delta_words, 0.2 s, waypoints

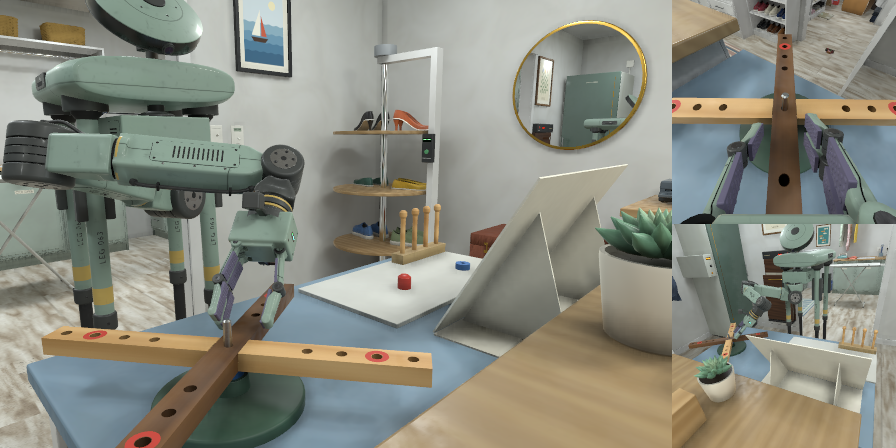R -118 218 549, -12 67 -74, -99 0 16, 52. Base. Camera 315, 0 19 98, 100 0 0

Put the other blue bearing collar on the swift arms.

R right 47 up 33 away 69 ccw 12 open 4
